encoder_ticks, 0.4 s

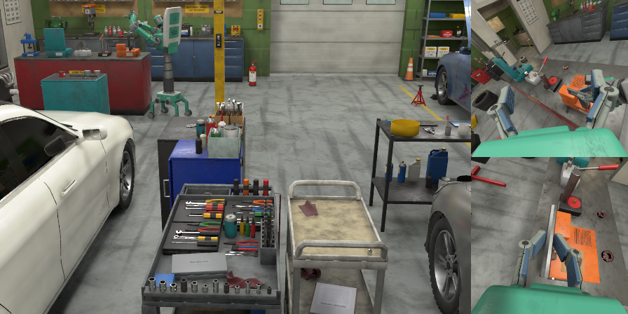R joints 102 2 111 79 55 82 52, 616 99 781, 72 30 -62, 39 -92 1, 15. L joints 146 46 80 99 -92 -52 -147, 550 200 1015, 89 -38 -26, -44 -88 -19, 116. Torso joints 346. Base. Camera -4410 6649 1643, 42 -85 -33, -90 -44 0
3205,2066,3313,2946,2678,2980,2639,15,3711,2568,2955,3178,1005,1462,370,116,346,0,0,2048

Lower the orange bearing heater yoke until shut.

3187,2098,3333,2966,2690,2961,2649,0,3712,2565,2955,3177,1004,1461,372,116,346,0,0,2048
